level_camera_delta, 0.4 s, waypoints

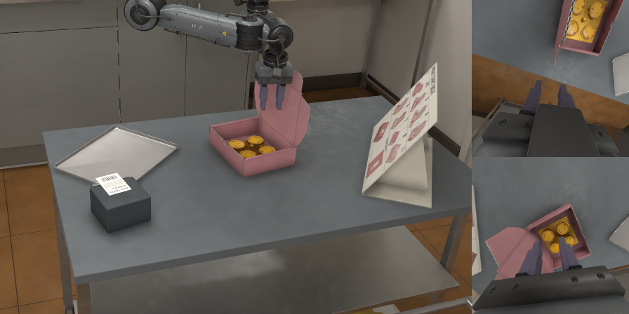R 149 802 1648, 0 100 0, -98 0 -19, 35. L 105 747 1913, 0 100 0, -87 0 -49, 35. Base. Camera 1006, 3 51 86, 100 -6 0

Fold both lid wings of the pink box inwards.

R564455484500468500500 L515506461 B500500500
